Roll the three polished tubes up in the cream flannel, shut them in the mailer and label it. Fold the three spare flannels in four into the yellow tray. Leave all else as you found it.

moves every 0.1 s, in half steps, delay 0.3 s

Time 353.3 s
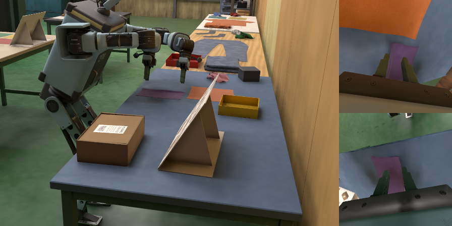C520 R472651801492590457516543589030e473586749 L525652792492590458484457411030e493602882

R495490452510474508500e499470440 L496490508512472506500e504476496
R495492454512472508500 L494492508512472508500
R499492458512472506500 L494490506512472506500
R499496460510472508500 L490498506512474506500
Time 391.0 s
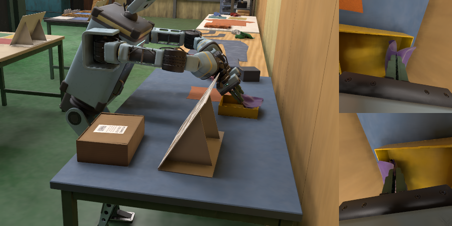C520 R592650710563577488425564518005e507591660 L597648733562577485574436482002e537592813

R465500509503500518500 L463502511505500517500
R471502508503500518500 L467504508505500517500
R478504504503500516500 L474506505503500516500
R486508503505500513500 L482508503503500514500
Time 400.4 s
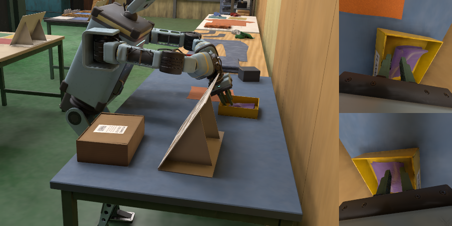C520 R578655711548587493415548521022e505591655 L583656734548587488585451479022e537594814

R484458499502500512500e497468496 L495458515502500512500
R487456496502500512500 L499458516502500510500
R491472498 L500472510501500506500
hold
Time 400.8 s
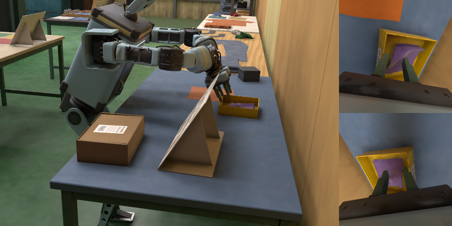C520 R574647712543590494413543521034e504586654 L580647737542590490588457478034e537590816

hold
hold
R492498520499500506500 L491498530503498506500
R479498541500498510500 L481498561504498511500
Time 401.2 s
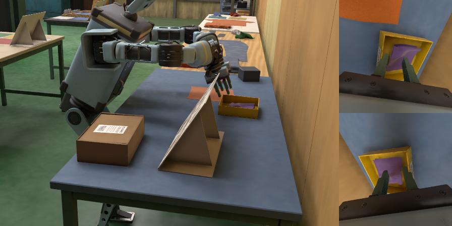C520 R572643711540591494411541521034e503584653 L580644738540591490589459478034e537588817

R475500550500498512500 L479498573502498512500
R476502547501498514500 L481500571502498512500e493492560
R480502544501498514500 L482500568503496514500
R480500544502498512500 L484498568503496514500
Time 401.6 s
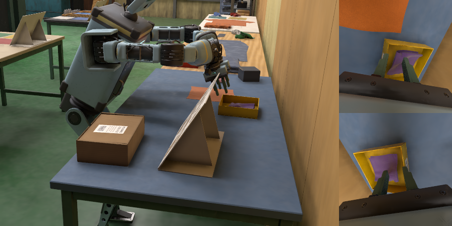C520 R569643718535594495409535521034e506584658 L577643749534594492591465479034e536587826

R480502546502498512500 L486500568503498514500
R485500548500498512500 L487500570504498511500
R486502545501498514500 L488502567504498511500
R488502545500498512500 L490502567503498514500
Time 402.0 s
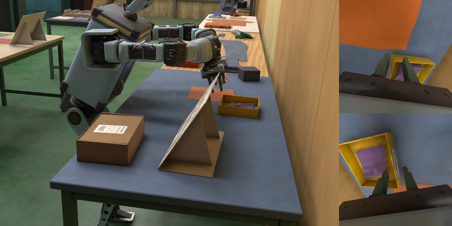C520 R564643728525597496405525519034e509584665 L573643764525597494595475480034e534587839

R490502545502500510500e510498543 L492502567502498512500e483496548
R492504546502500510500 L494504566502500510500e481494542
R494506546502500510500 L496508564502500510500
R494512546501500508500 L496512566502500510500
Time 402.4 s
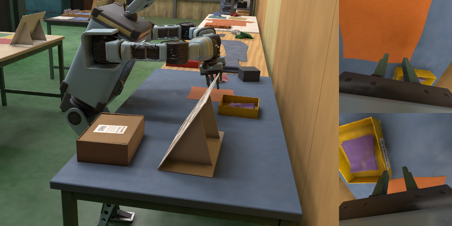C520 R561643739516599497403516518034e511585675 L571643779516599497597484481034e530587850

R494514546501500508500 L496516566503500507500
R496516545501500508500 L498518565503500507500
R496520545501500508500 L498520564502500510500
R498522545502500510500 L500522563502500510500
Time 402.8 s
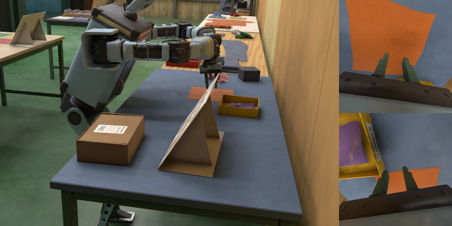C520 R560646749509600498402509519034e513587685 L570646794509600498598490481034e525588860

R501520547502500510500 L502524565501500508500
R500520543501500508500 L503522560501500508500e480502526
R501512526 L503514536
hold
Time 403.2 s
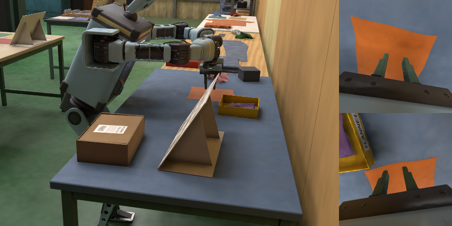C520 R559650759501600499402501519034e514591697 L570651808502600499598498481034e520590868

hold
hold
R502520502 L501518504
R503538504 L502536510
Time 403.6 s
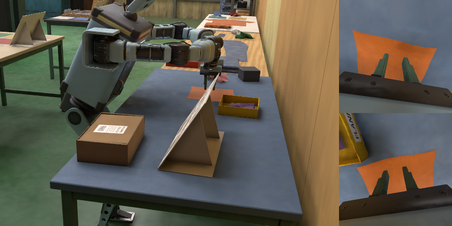C520 R559652762500600500402500519034e513592701 L570653813500600500598500481034e518590870

R502542502 L502542510
R502534502e496512503 L501536506
R502530500 L501530504
R502524500 L501526504
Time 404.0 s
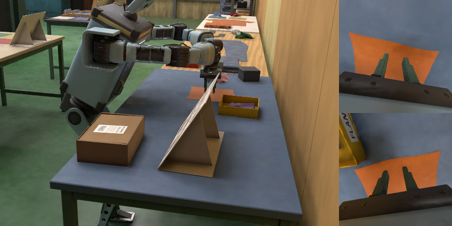C520 R560658763500600500402500519034e513596702 L570659814500600500598500481034e518593870

R500522500 L500522502
R500518500 L500518500
R500514500 L500514500
R500510500 L502510500
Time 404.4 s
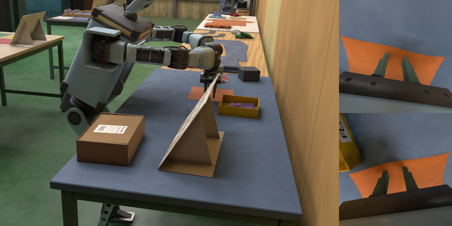C520 R560664763500600500402500519034e513598703 L570665815500600500598500481034e518595870

L500506500
hold
L500506500
hold
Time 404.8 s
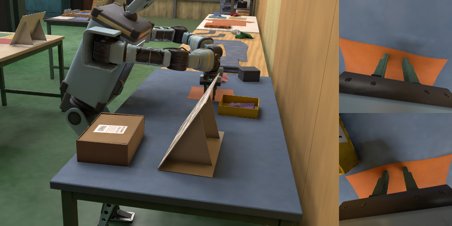C520 R560666763500600500402500519034e512599703 L570666815501600500598499481034e518596869

R502504500500500500494 L500506500500500502494
hold
hold
R500504500
R500504500500500500496 L498506500500500500495
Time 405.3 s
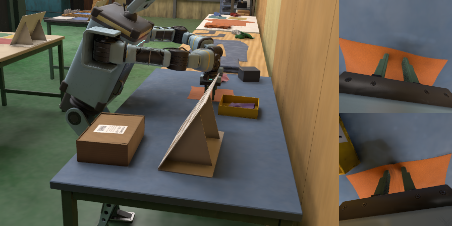C520 R560666763500600500402500519028e512600703 L570666815500600500598500481028e519596869

hold
hold
R502504500500500500494 L500506500498500502495
hold
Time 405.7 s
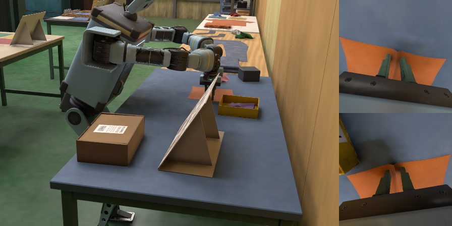C520 R560666763500600500402500519024e512600703 L570666815501600500598499481023e518596869

hold
hold
R500504500500500500495 L498506500500500500495
hold
hold
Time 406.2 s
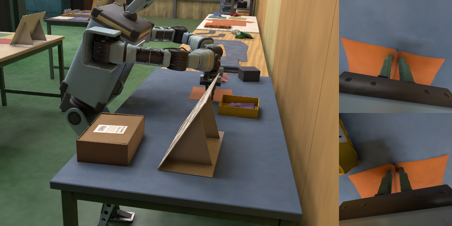C520 R560666763500600500402500519018e512600703 L570666815500600500598500481018e518596869

R502504500500500500496 L500506500500500502496
hold
hold
R500504500500500500495 L498506500500500500495
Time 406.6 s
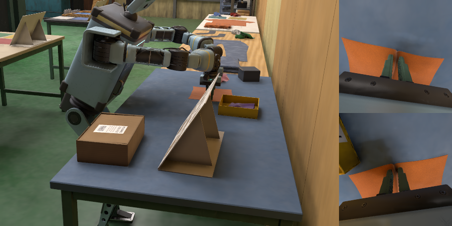C520 R560666763500600500402500519009e512600703 L570666815501600500598499481009e518596869

hold
hold
hold
hold
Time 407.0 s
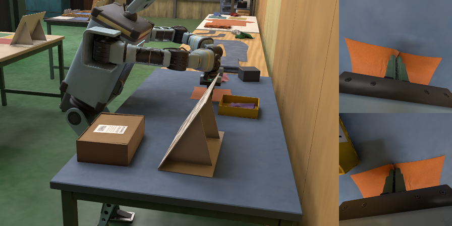C520 R560666763500600500402500519002e512600703 L570666815501600500598499481003e518596869

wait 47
R500500500 L498500500
R500494500 L498494500
R500484500 L500484500
R500474500500502500500 L500474500
R500460500 L500460502e500478502
R500450500 L500450502
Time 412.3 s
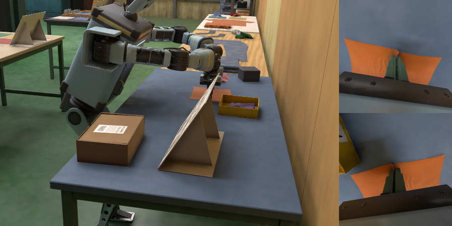C520 R560664763500600500402500519002e513599703 L570665815500600500598500481003e518595870

R500440498 L500440500
R500432498e503458495 L500432500
R499426496e500454492 L500428498
R500428492e498458488 L499428494
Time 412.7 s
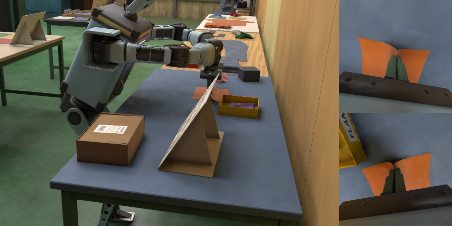C520 R560653763500600500402500519002e513593701 L570654815500600500598500481003e518591870

R501436486 L498436488
R500450480 L499448482
R498470470 L499468472
R498484458 L498484458
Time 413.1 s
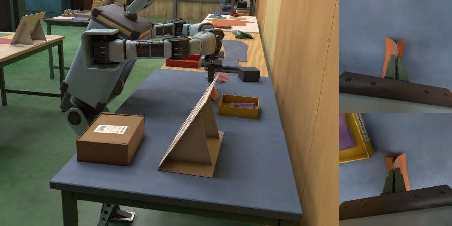C520 R560638761500600500402500519002e513584699 L570638813500600499598499481003e518585870

R499490441 L497492442
R499494427 L497494429e530488454
R497496419 L495496421e532484445
R494496416 L497496417
